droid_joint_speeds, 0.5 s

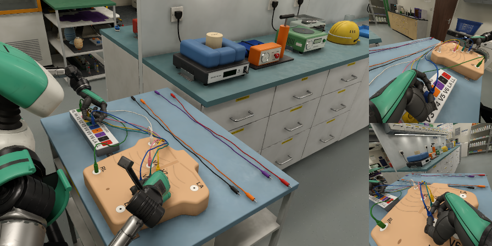R joints 144 122 -110 140 120 -61 23, 375 -232 925, -11 75 -65, 98 18 3, 1, tips 18 35 107, 18 58 108, 7 45 62, -10 43 56, -22 42 51. L joints 102 94 -81 128 135 -57 4, 392 176 896, -43 -56 -70, -82 57 5, 1, tips 17 -35 106, 20 -57 109, 7 -46 62, -10 -43 56, -22 -41 51. Torso joints 111. Base. Camera 95 -792 1523, 51 68 -53, 82 -57 5

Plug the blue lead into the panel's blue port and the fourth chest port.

[-0.01, 0.01, -0.02, -0.01, 0.00, 0.00, -0.03, 1.00, 0.000, 0.000, 0.000, 0.000, 0.000, 0.000, 0.000, 0.000, 0.000, 0.000, 0.000, 0.000, 0.000, 0.000, 0.000, -0.01, 0.00, -0.01, -0.01, 0.00, 0.01, -0.03, 1.00, 0.000, 0.000, 0.000, 0.000, 0.000, 0.000, 0.000, 0.000, 0.000, 0.000, 0.000, 0.000, 0.000, 0.000, 0.000, 0.000, 0.000, 0.000, 0.000]
